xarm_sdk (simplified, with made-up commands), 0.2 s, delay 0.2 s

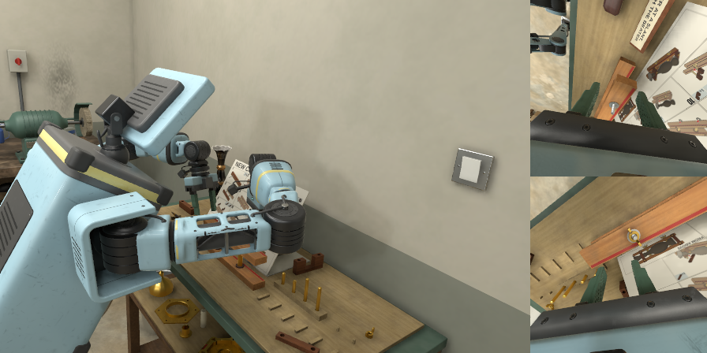R 518 -112 952, -1 -1 -100, 28 96 -1, 43. L 481 146 933, 2 -29 -96, 99 15 -3, 62. Base. Camera -177 -1003 1487, 59 75 -30, 79 -60 7
right.set_servo_cartesian([518.0, -112.0, 952.0, -179.5, -0.6, 163.9])
right.set_gripper_position(333)
left.set_servo_cartesian([481.0, 145.6, 933.3, -178.2, 16.9, 99.2])
left.set_gripper_position(478)
base.move(0.0, 0.0, 0.0)

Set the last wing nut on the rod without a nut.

right.set_servo_cartesian([555.3, -202.6, 948.7, -179.6, -0.2, 174.2])
left.set_servo_cartesian([456.7, 177.4, 955.7, -176.5, 13.5, 116.5])
